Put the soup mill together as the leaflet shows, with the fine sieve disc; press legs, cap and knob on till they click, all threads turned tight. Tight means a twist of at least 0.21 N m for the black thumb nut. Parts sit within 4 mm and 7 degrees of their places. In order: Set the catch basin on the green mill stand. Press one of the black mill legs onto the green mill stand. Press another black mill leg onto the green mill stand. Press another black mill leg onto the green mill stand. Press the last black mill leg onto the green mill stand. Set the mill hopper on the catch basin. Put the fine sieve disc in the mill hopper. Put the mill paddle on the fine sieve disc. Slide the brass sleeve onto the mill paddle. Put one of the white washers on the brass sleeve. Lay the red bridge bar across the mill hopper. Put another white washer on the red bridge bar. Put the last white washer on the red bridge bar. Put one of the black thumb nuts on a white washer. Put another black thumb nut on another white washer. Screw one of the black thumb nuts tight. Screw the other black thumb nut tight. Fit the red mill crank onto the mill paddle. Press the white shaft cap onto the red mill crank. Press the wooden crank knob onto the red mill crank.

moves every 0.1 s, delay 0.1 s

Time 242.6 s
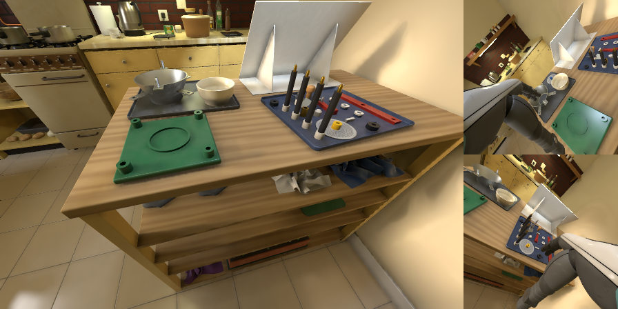C543 R572507290500600500502500600096t515488623i521606624m504606625e622509248 L461485316500600500497500400096t515512623i521394624m504394625e412485267

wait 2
R500501500 L500501500
Re502498497 Le497497499
Re503496495 L500501501e495495499
R500500500e503495494 Le495494499
Re504495493 Le494494498
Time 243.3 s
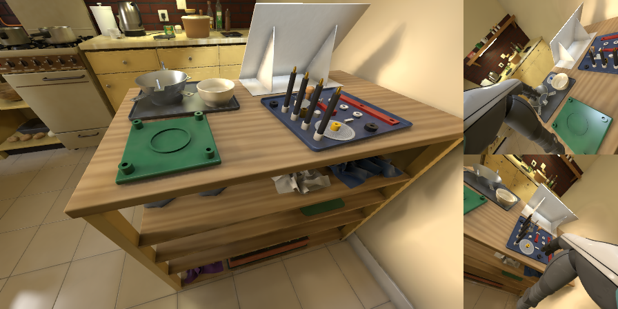C543 R572509291500600500502500600096t515488623i521606624m504606625e622510249 L461488318500600500497500400096t515512623i521394624m504394625e411486268

Re504493492 Le493492498
R500501500e505492491 Le493491497
Re505491490 Le492490497
Re505490489 Le492490496
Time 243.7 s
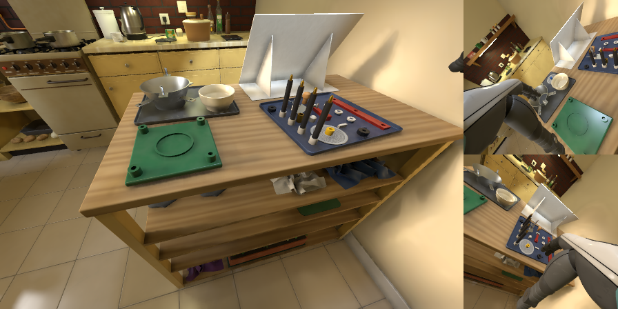C543 R573516295500600500502500600096t515488623i521606624m504606625e624513249 L461494321500600500497500400096t515512623i521394624m504394625e408489270

Re505489488 Le492488496
Re504489488 Le492488495
Re504488488 Le493488495
Re504489489 Le494489496
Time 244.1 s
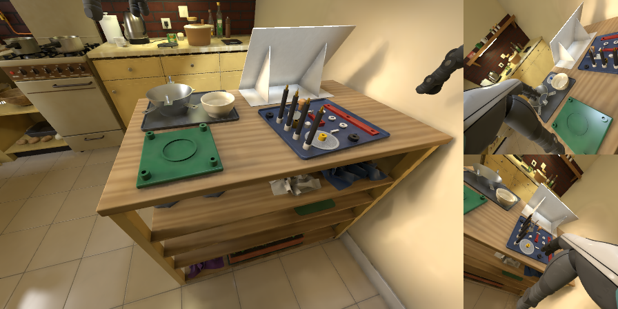C543 R573525300500600500502500600096t515488623i521606624m504606625e626518249 L461503326500600500497500400096t515512623i521394624m504394625e405493273

Re503489490 Le494489496
Re503489490 Le494489496
Re503488490 Le495488496
Re503488490 Le495488496
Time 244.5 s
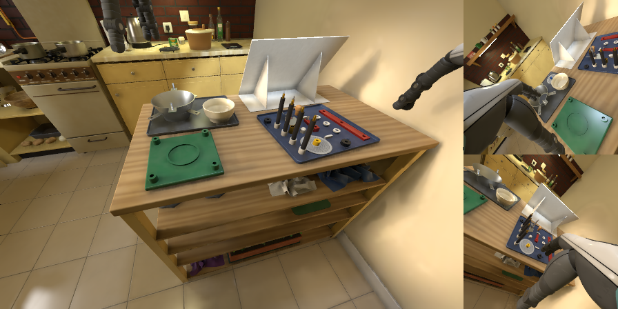C543 R573534305500600500502500600096t515488623i521606624m504606625e628522249 L461512331500600500497500400096t515512623i521394624m504394625e403497276

Re503487490 Le495488496
Re502486490 Le495487496
R500499499e502485490 L500500500e495486495
Re502486490 Le496487495
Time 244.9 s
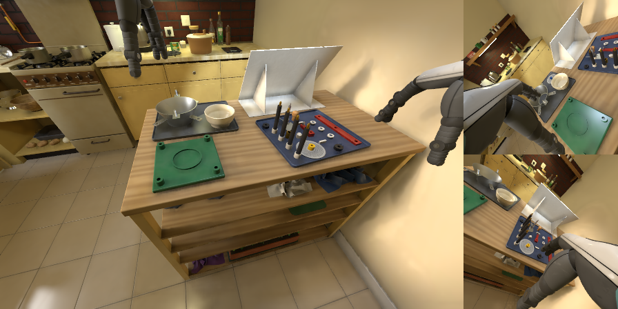C543 R573543309500600500502500600096t515488623i521606624m504606625e629525250 L462521336500600500497500400096t515512623i521394624m504394625e401501279

Re501489493 L500499499e497489496
Re501492495 Le498492498
Re501493496 Le498494498
R500499500
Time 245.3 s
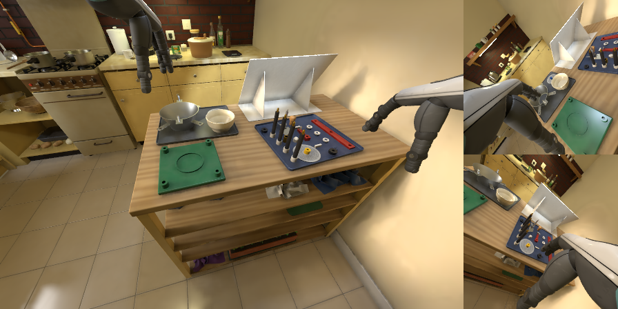C543 R573551313500600500502500600096t515488623i521606624m504606625e630528250 L462529339500600500497500400096t515512623i521394624m504394625e400504281

Re500496498 L500499500e499497499
hold
hold
hold
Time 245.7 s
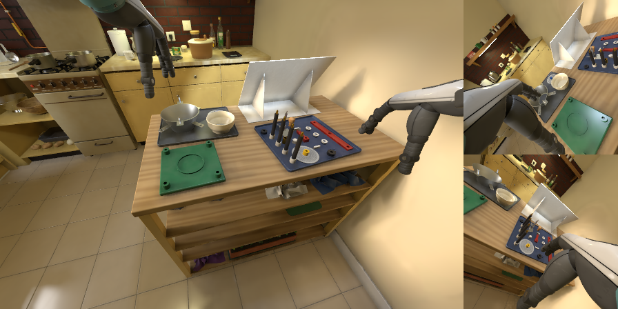C543 R573553314500600500502500600096t515488623i521606624m504606625e630528250 L462531340500600500497500400096t515512623i521394624m504394625e399505282

hold
hold
hold
B504497505
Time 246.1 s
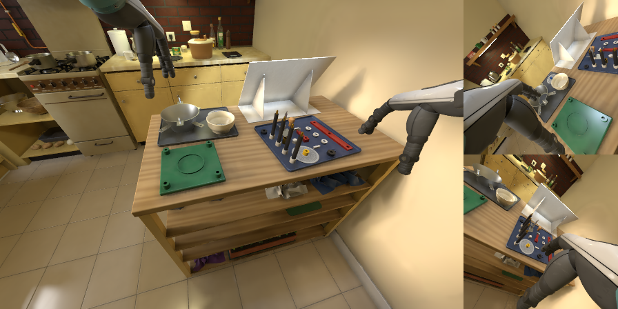C543 R573553314500600500502500600096t515488623i521606624m504606625e630528250 L462531340500600500497500400096t515512623i521394624m504394625e399505282

B512490516
B523483530
B533476543
B541470553
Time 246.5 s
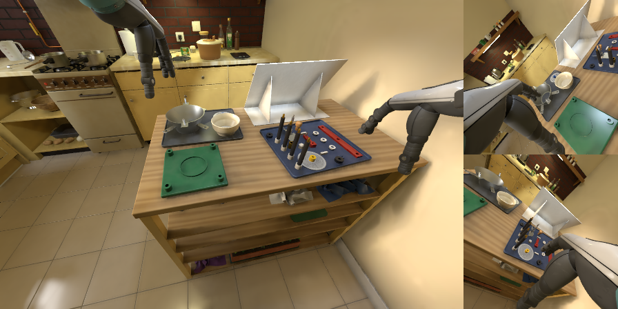C543 R573553314500600500502500600096t515488623i521606624m504606625e629528247 L462531340500600500497500400096t515512623i521394624m504394625e399505282

B547467560
B550465564
B551464565
B549465563
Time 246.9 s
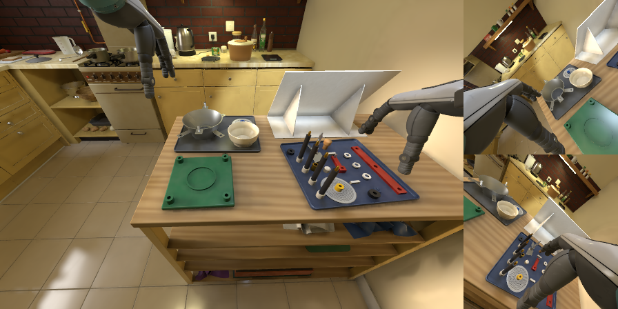C543 R573553314500600500502500600096t515488623i521606624m504606625e629528244 L462531340500600500497500400096t515512623i521394624m504394625e399505281

B546468559
B540472552
B532477542
B522484530
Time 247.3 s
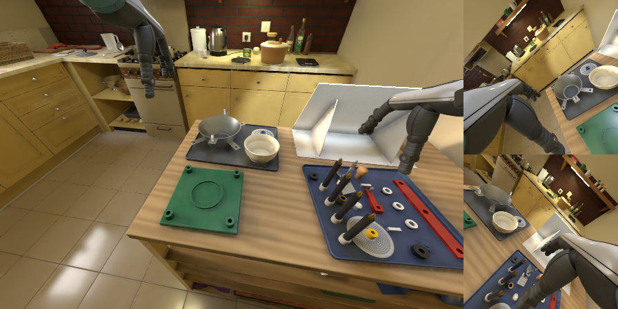C543 R573553314500600500502500600096t515488623i521606624m504606625e629528246 L462531340500600500497500400096t515512623i521394624m504394625e399505281

B512491516
hold
hold
hold
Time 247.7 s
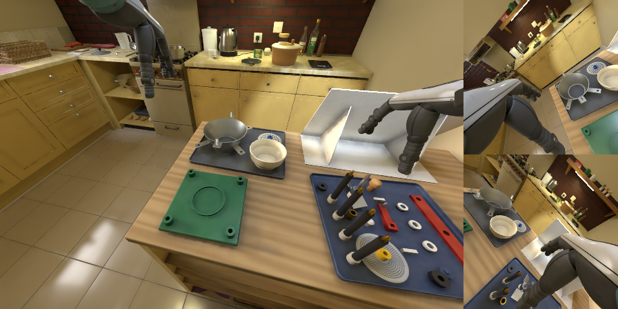C543 R573553314500600500502500600096t515488623i521606624m504606625e630528250 L462531340500600500497500400096t515512623i521394624m504394625e399505282

hold
hold
hold
hold
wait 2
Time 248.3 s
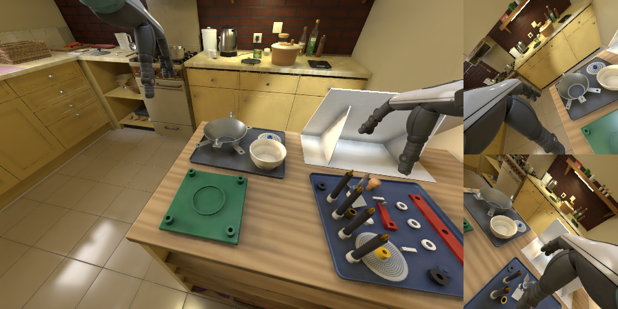C543 R573553314500600500502500600096t515488623i521606624m504606625e630528250 L462531340500600500497500400096t515512623i521394624m504394625e399505282

hold
hold
hold
hold
Ri501500500
Rm501500500
Ri502500500m502500500
Rm502500500
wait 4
Li500499500
Lt500505498i500493497m500497498
Lt500513494i500486493m500489494
Lt500519488i500480486m500485490
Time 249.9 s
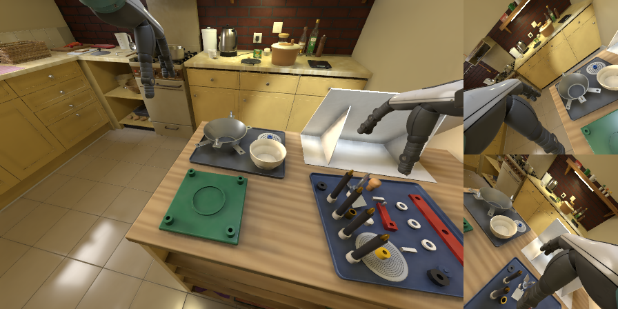C543 R573553314500600500502500600096t515488623i523606624m506606625e630528250 L462531340500600500497500400096t515513623i521393624m504393625e399505282

Lt500518487i500481485m500480486
Lt498511490m500486489
Lt499506494
Lt500503497m500497497
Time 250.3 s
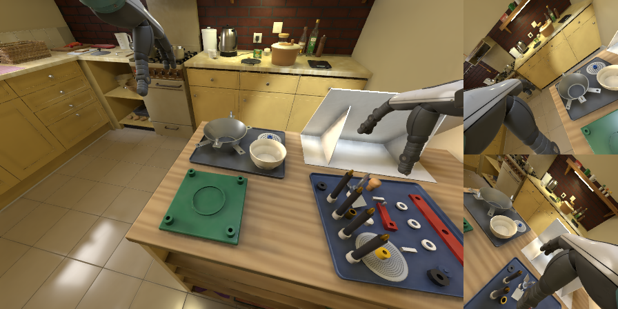C543 R573553314500600500502500600096t515488623i523606624m506606625e630528250 L462531340500600500497500400096t515534609i521372609m504372611e399505282

hold
R502499502500503500500t500504501i500493501m500496500 L504503501500501500500t501499500i500501500m500501500
R508496507498509500500t500509501i500487501m500490500 L513510504500502500500m500501501
R513493512497514500500t500511501i501486501m500488500 L524519507500504500500
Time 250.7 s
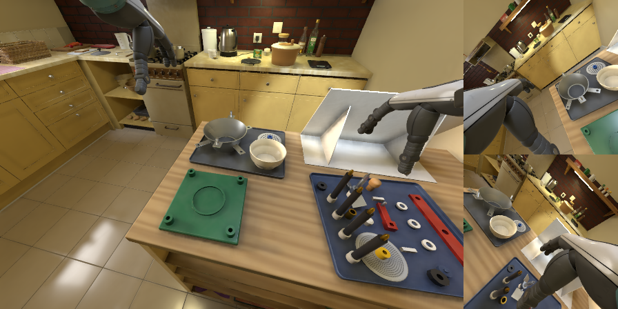C543 R573552314500600500504500600096t515489623i523603625m506605625e630528250 L462531340500600500497500400096t515536607i521371607m504370608e400505282

R515491515497517500500t500513500i501489500m500488500 L535527511500506500500
R516491515497518501500t500512500i500489500m500488500 L541533512500507500500
R517491515497519501500t500512500i500489500m500488500 L543534512500507500500e529509520
R517491514497519501500t500513500i500489500m500488500 L544534513500507500500e530511519
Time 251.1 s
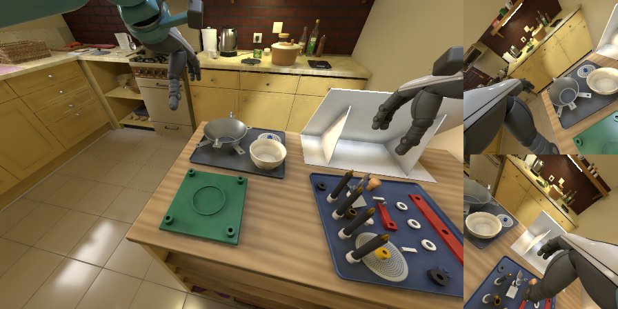C543 R579549320498600495527505596069t515504624i524586626m506590625e627525255 L476542344500600500489500401096t516535607i521372607m504371609e408508289

R516490514497518501500t500511500i500488500m500488500 L544534513501507499500e531513518
R516491515497518501500t500510500i500488500m500488500 L543535512501507499500e531516517
R516491515497518501500t500509500i500494500m500488500 L543534513500507500500e533517515
R517491514497518501500t500509500i500495500m500495500 L543533513500508500500e536518514
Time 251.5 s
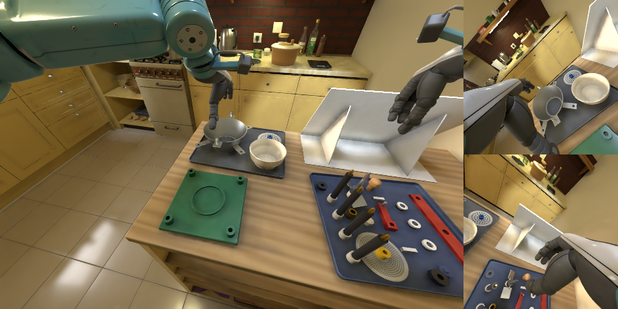C543 R586545326494599491552510585040t515518624i524571626m506574625e624522261 L494557350500600500479500402096t516535607i521372607m504371609e421513297

R517492514497518502500t500503500m500496500 L543534512501508499500e536521512
R516491514498518502500t500504500e490487509 L543534513501507499500e537522510
R516490514498518502500t500505499i500496499m500496499e489483507 L543534513501507500500e540523507
R517491514498518502500t500501500i500500499m500499500e487484507 L541532512500506500500e542524503
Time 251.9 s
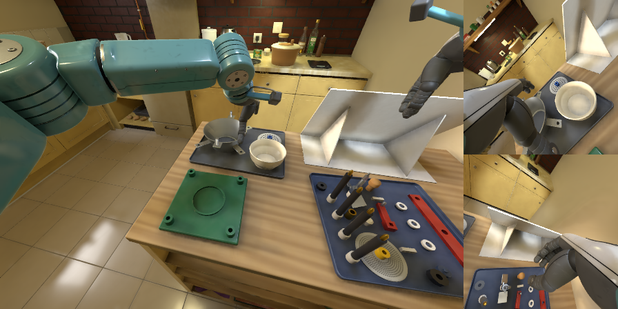C543 R593541332489599489572516567027t515525625i524567626m506567625e620518265 L513571355500600500468500405096t516535607i521372607m504371609e437522302

R517491514498518502500t500501500i500501500e487484508 L537527511e538525501
R516491514499518503500t500499500e485485509 L528521509501501499500e530525499
R516491514499518503500e484485510 L516513505e517518499
R516491514499518503500e482486511 L506506502e507511500
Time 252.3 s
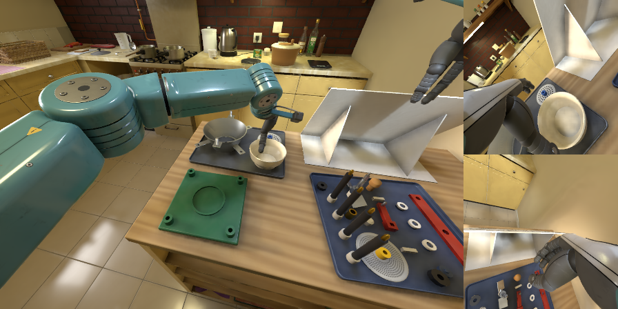C543 R600537338482598490587521545024t515528624i524566625m506566625e614511269 L528583360500600499463499407096t516535607i521372607m504371609e454532303

R517491514499518502500e480488513 Le501507501
R517490514499516502500 L500500501500500500500
R518490515500511501500
R516491514500506501500
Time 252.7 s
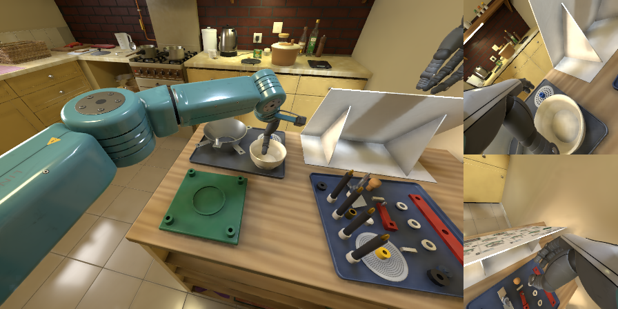C543 R607533344475597493594526521024t515527624i524567626m506566625e605506275 L530585360500600500463500407096t516535607i521372607m504371609e456536303

R511494509500503500500
R505497504
hold
R501500501
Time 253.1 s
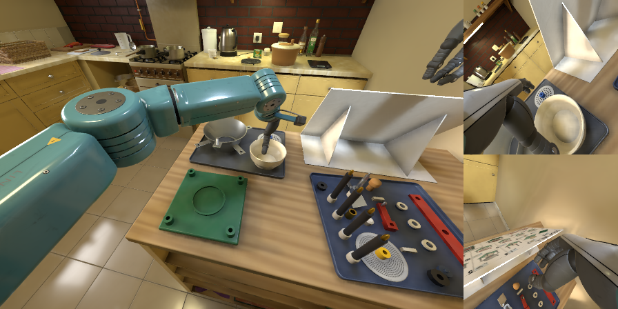C543 R612530348474596495595527515024t515527624i524567626m506566625e598505280 L530585360500600500463500407096t516535607i521372607m504371609e456536303

hold
hold
hold
L501508499
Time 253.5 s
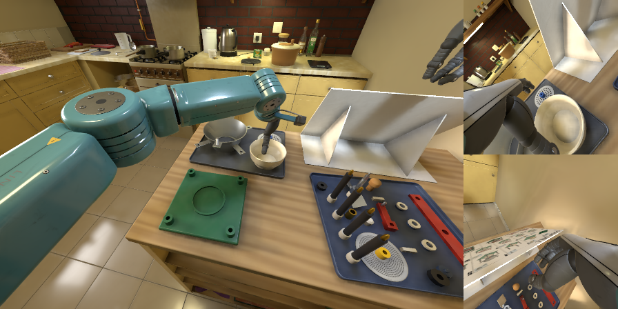C543 R612530349474596495595526515024t515527624i524567626m506566625e598505280 L530584360500600500463500407096t516535607i521372607m504371609e456536303

L501517499
L501525499
L500528500t500499502i500501502m500503503
L500524500t500497504i500504504m500505504
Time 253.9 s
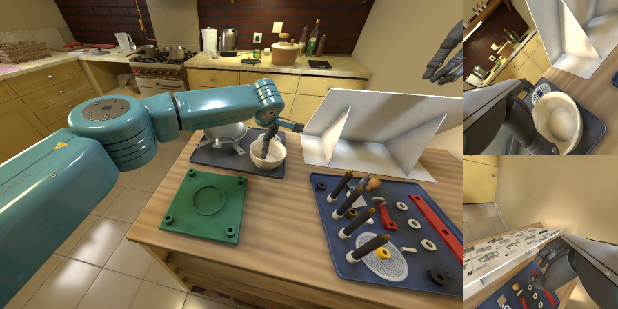C543 R612530349474596495595526515024t515527624i524567626m506566625e598505280 L530591360500600500463500407096t516535607i521372607m504371609e456539303

L500517500t500496504m500505504
L500509500t500496503i500505504m500505504
Lt500496503i500505504m500505504
L500500500i500504504m500505504
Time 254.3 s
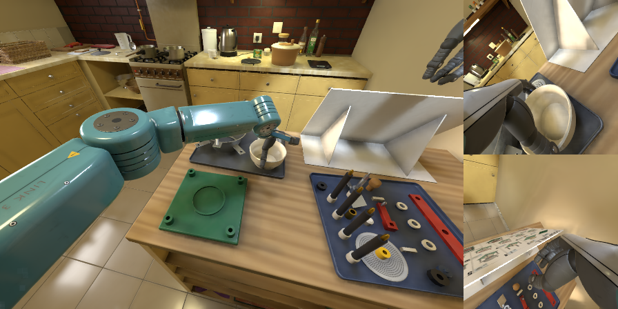C543 R612530349474596495595526515024t515527624i524567626m506566625e598505280 L530598360500600500463500407096t516531611i521376612m504376614e456544303

Lt500498502i500505504m500505504
Lt500498502i500506504m500505504
Lt500497501i500507504m500505503
Lt500497501i500501500m500506503
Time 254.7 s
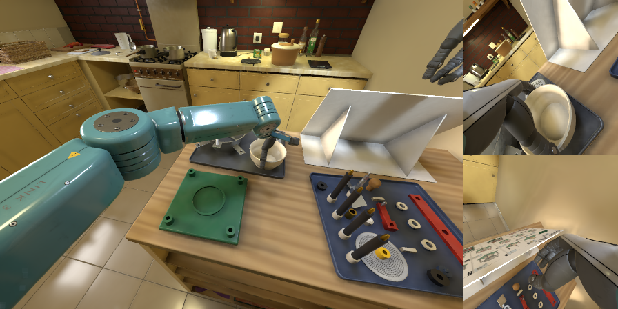C543 R612530349474596495595526515024t515527624i524567626m506566625e598505280 L530598360500600500463500407096t516528614i521381617m504383619e456544303

Lt500502498i500499499m500506503
Lt499500500i500501500m500501500
Lt500492504i500506503m500501500
Lt500483507i500510504m500503500
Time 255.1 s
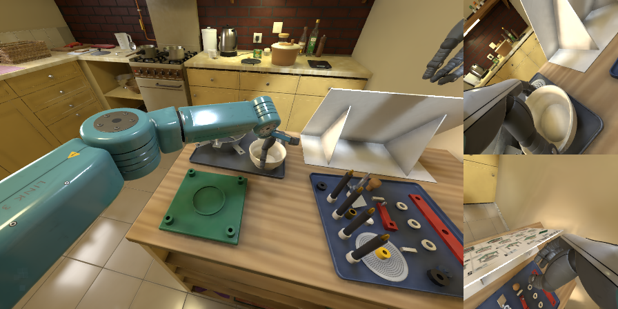C543 R612530349474596495595526515024t515527624i524567626m506566625e598505280 L530598360500600500463500407096t516528614i521383617m504387622e456544303

Lt501481508i500512505m500506501
Lt500484506m500507501
Li499513505m500508502
hold
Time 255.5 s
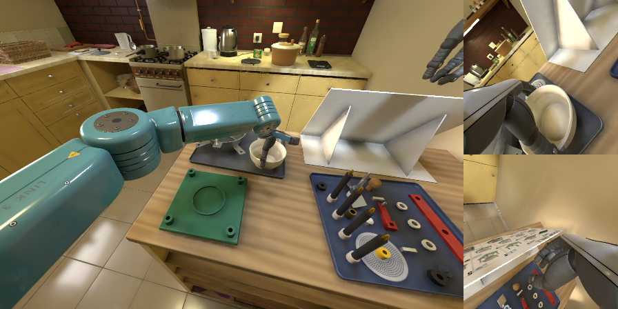C543 R612530349474596495595526515024t515527624i524567626m506566625e598505280 L530598360500600500463500407096t516522617i521384618m504386621e456544303

R499501500500499500500 L500499499500501500500
R495504498501492499500 L499488498500503500500
R491508496501485498500 L496475496500505500500
R489509494501482497500 L486466488500508500500
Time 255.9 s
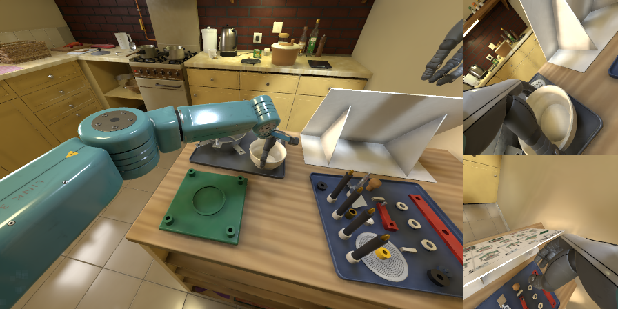C543 R611531348475597494595526520024t515527624i524567626m506566625e600506278 L530597360500600500461500408096t516522617i521385618m503387621e455543303

R487509494501482497500 L474465478500511500500
R486510495501482497500 L464475470500513500500
R487510495502481498500e516504486 L459488465500513500500
R488511494502481498500e515504486 L458498463499513500500
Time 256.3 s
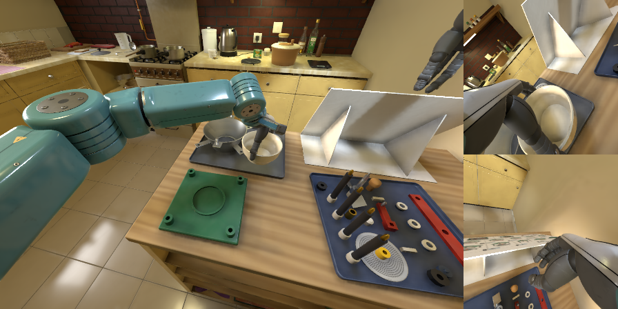C543 R606535346482598490587520544024t515527624i524567626m506566625e608508273 L520584352500600501448501415096t516522618i521385618m503387621e438537305

R488510494502482498500 L457502463499512500500
R488510495502482498500 L457505463499512500500t499487504m501507501
R487510495502481498500 L457506463499513501500
R488511494502481498500 L458508463499513501500
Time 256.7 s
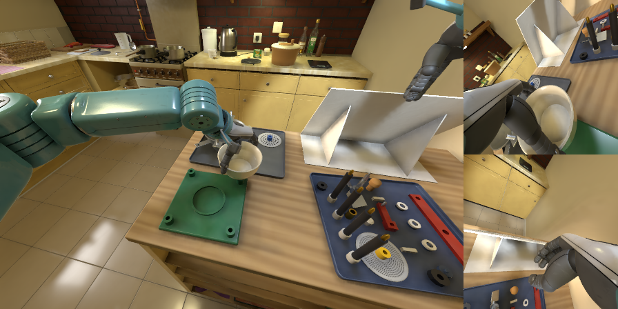C543 R601540344489599489572516567024t515527624i524567626m506566625e615510267 L502584336501600501433501426096t516522618i521385618m503387621e414538301

R488511494502482499500 L459510464499512500500
R488510494502482499500 L465513469499508500500
R488510494503482499500 L472515475499504500500e471505479
R488510494503481499500 L484512485
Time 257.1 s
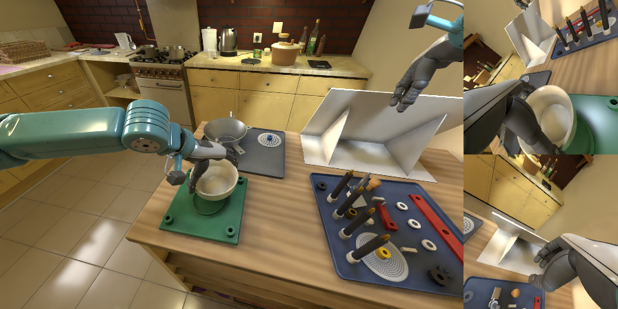C543 R596544341495599490551512585024t515527624i524567626m506566625e620514263 L486589321501600501422501437096t516521618i521385618m504387621e395541291

R488510494503481499500 L494506495t498488504i499513505m501508502
R488511494503482500500e508507490 L500503500
R489511494503482500500 L500501500
R488510494503481500500
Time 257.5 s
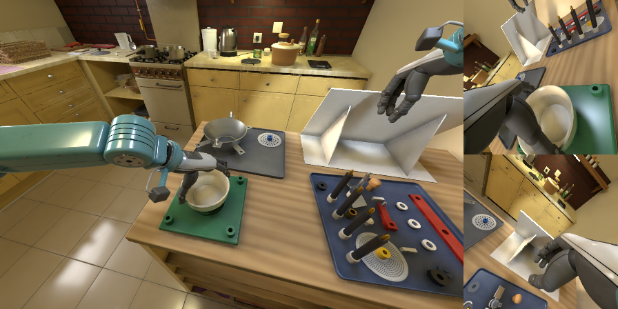C543 R591549339499600494526507596024t515527624i524567626m506566625e624518259 L481592317501600500421501438096t516522618i521385618m504387622e390542287

R488511494502481500500
R488510494503482500500
R488511494503483501500
R487512493502487501500
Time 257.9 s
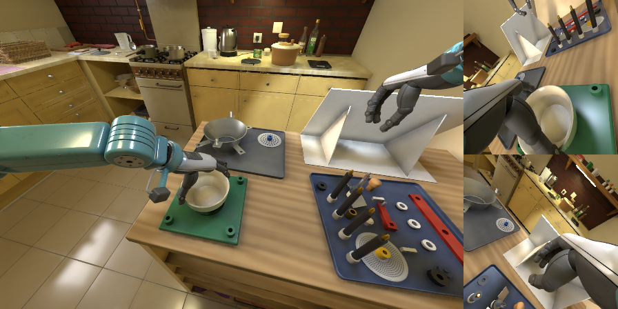C543 R586553336500600498499502600024t515527624i524567626m506566625e627523255 L481592317501600500421501438096t515522618i521385619m504387622e390542287

R487512493501491501500
R490509495 Lt499489504
R494505497500499500500
hold
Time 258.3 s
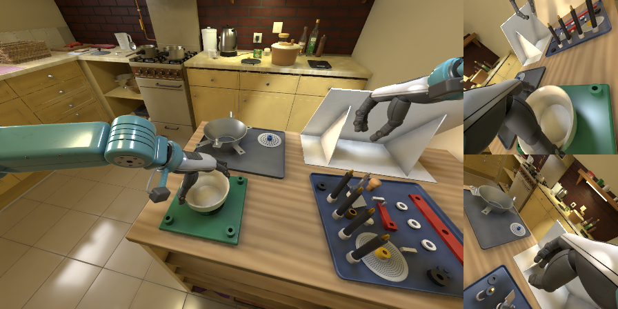C543 R581558334500600500484500599024t515527624i524567626m506566625e628526253 L481592317501600500421501438096t515522617i521385619m504387622e390542287

hold
hold
hold
hold
L501502501499501498500
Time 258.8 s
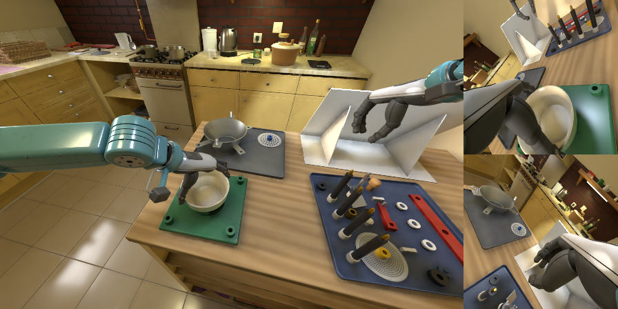C543 R580558333500600500484500599024t515527624i524567626m506566625e628526253 L481592317501600500421501438096t515522617i521385619m504387622e390542287

L501504502498501496500
L500505502
L500504501
L501504500t500489503i498513504m502508501
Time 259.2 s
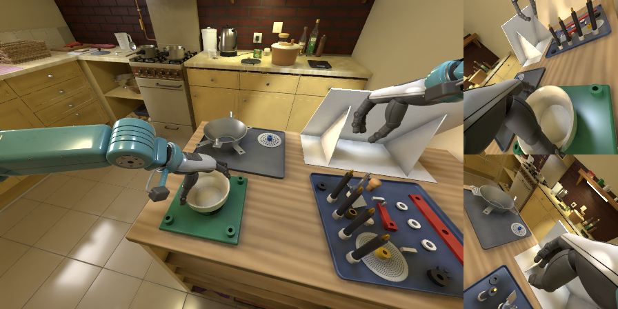C543 R580558333500600500484500599024t515527624i524567626m506566625e628526253 L482594318504600498421502439096t515522617i521385619m504387622e390544286

L501503499
hold
hold
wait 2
L500501500t500493503i498511504m501507502
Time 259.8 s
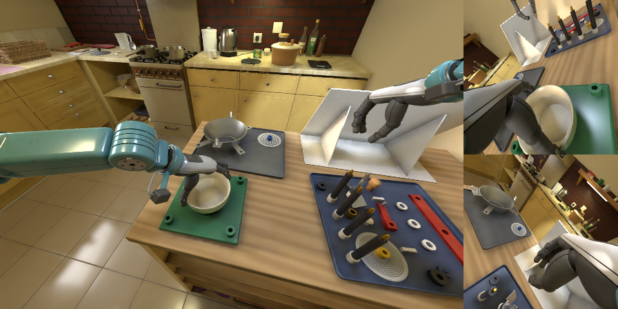C543 R580558333500600500484500599024t515527624i524567626m506566625e628526253 L482595318504600498421502439096t516521618i521385618m504387621e390545287

Lt500498501i499504502m500502501
Lt499500500i500499500m500499500
Lt500501499i500499499m500499499
Lt499502499i500499499m500498498
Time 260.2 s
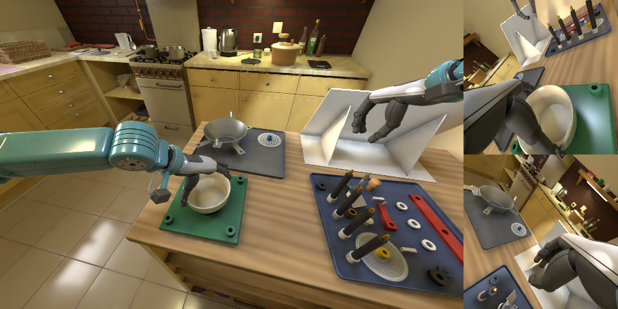C543 R580558333500600500484500599024t515527624i524567626m506566625e628526253 L482595318504600498421502439096t517522617i521382617m504385621e390545287

L500500500t500503498i500499498m501498498
Lt500505496i500495495m501493494
Lt498508494i500492493m500492493
Li500495496m500494495
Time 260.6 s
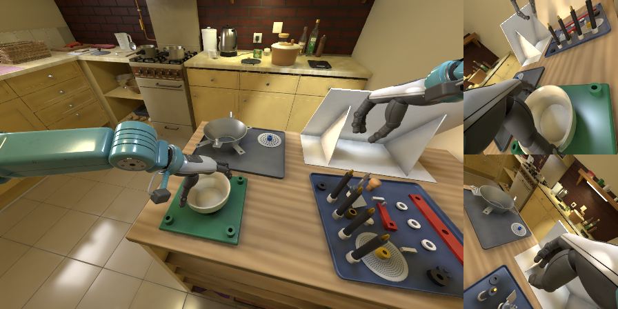C543 R580558333500600500484500599024t515527624i524567626m506566625e628526253 L482595318504600498421502439096t517526615i521379614m504380617e390545287

Lt499503498i500499500
L500498500t500502498i500497499m500495497
L500487500t500505495i500495496m500493495
L498474500500498500500
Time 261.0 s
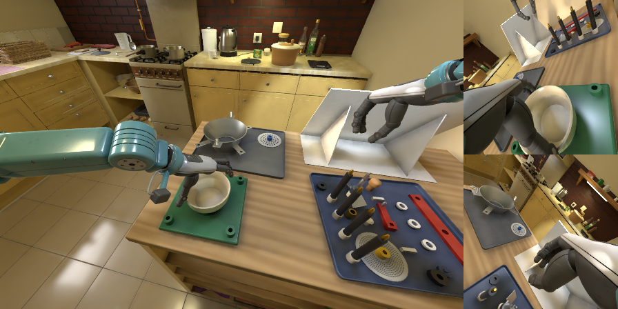C543 R580558333500600500484500599024t515527624i524567626m506566625e628526253 L482595318504600498421502439096t515533610i521374611m504374612e390545287

L488464496500492500500
L478458492500485501500
L471456489500482501500
L469457489500481501500e483474478
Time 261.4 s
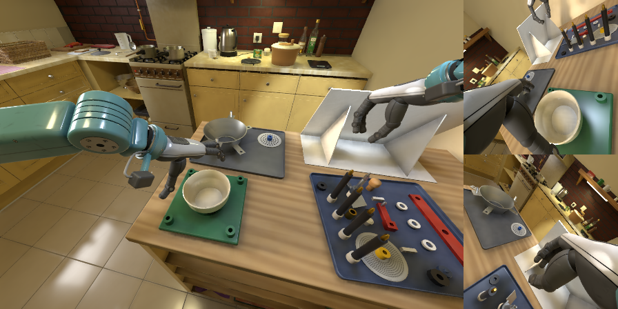C543 R580558333500600500484500599024t515527624i524567626m506566625e628526253 L476579315504600499431502428096t515537606i521370607m504369608e386538283

L468458489500481502500
L467458488500481502500
L467459488499481502500
L467459488499481502500
